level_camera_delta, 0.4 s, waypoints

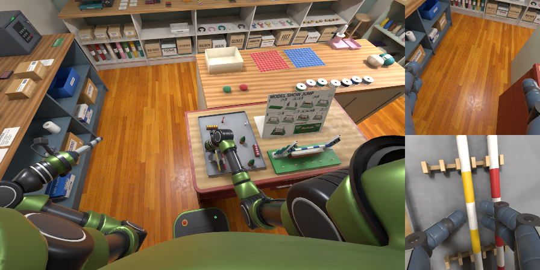R 81 877 413, 21 96 19, 97 -23 12, 19, tips 0 -19 146, 12 17 147, -12 18 147. L -455 496 252, -27 58 77, 95 0 33, 126, tips 0 75 145, 12 -74 147, -12 -74 147. Base. Camera 904, 0 86 51, 100 0 0

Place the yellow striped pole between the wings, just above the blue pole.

R501503500500500500485t500507500i500493500m500492500 L500500500 B500500500
